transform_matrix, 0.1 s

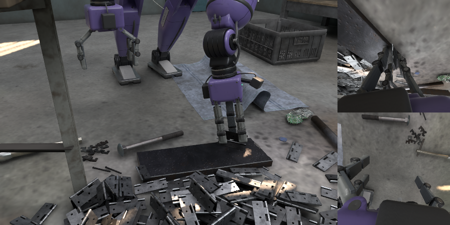R 420 -250 203, 0 0 -100, 0 -100 0, 128. L 672 21 47, 23 11 -97, -78 62 -11, 21. Camera 1181 -396 452, -81 35 -47, 40 92 0
right matrix: 1.000 -0.001 0.001 0.420 -0.001 -1.000 -0.001 -0.250 0.001 0.001 -1.000 0.203; gripper: 0.128
left matrix: -0.588 -0.776 0.230 0.672 -0.775 0.621 0.114 0.021 -0.231 -0.111 -0.967 0.047; gripper: 0.021

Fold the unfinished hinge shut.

right matrix: 1.000 -0.001 0.000 0.420 -0.001 -1.000 0.000 -0.250 0.000 0.000 -1.000 0.202
left matrix: -0.559 -0.773 0.301 0.668 -0.748 0.626 0.220 0.018 -0.358 -0.102 -0.928 0.045; gripper: 0.018
